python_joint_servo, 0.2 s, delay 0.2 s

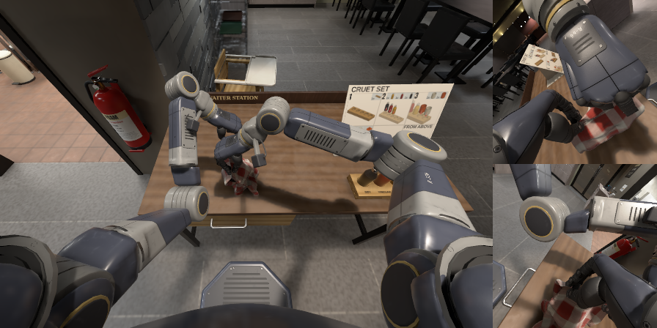R joints 24 76 -84 95 88 -62 -19, 420 52 983, 0 0 -100, 7 100 0, 0, tips 15 34 125, 25 47 125, 7 49 126, -10 43 55, -22 42 51. L joints -14 50 14 74 29 -115 -68, 527 53 983, -1 0 -100, -7 100 0, 0, tips 19 -38 124, 22 -53 126, 8 -51 125, -10 -43 56, -22 -42 51. Torso joints 601. Base. Head 0 54. Camera 107 0 1452, 58 0 -81, 0 -100 0
right.servo_j([0.417, 1.333, -1.459, 1.659, 1.531, -1.085, -0.324])
right.gripper.move(0.000)
right.move_thumb(0.015, 0.034, 0.125)
right.move_index(0.025, 0.047, 0.125)
right.move_middle(0.007, 0.049, 0.126)
right.move_ring(-0.010, 0.043, 0.055)
right.move_little(-0.022, 0.042, 0.051)
left.servo_j([-0.242, 0.871, 0.244, 1.296, 0.499, -2.002, -1.180])
left.gripper.move(0.000)
left.move_thumb(0.019, -0.038, 0.124)
left.move_index(0.022, -0.053, 0.126)
left.move_middle(0.008, -0.051, 0.125)
left.move_ring(-0.010, -0.043, 0.056)
left.move_little(-0.022, -0.042, 0.051)
torso.move(0.601)
base.move(0.000, 0.000, 0.000)
head.move(0.000, 0.949)

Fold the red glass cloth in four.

right.servo_j([0.335, 1.285, -1.505, 1.597, 1.461, -1.020, -0.303])
right.move_thumb(0.020, 0.072, 0.107)
right.move_index(0.018, 0.032, 0.117)
right.move_middle(0.004, 0.032, 0.115)
right.move_ring(-0.010, 0.044, 0.055)
left.servo_j([-0.186, 0.811, 0.249, 1.289, 0.505, -1.981, -1.265])
left.move_thumb(0.020, -0.072, 0.107)
left.move_index(0.019, -0.034, 0.117)
left.move_middle(0.005, -0.036, 0.116)
left.move_little(-0.021, -0.041, 0.051)
torso.move(0.600)
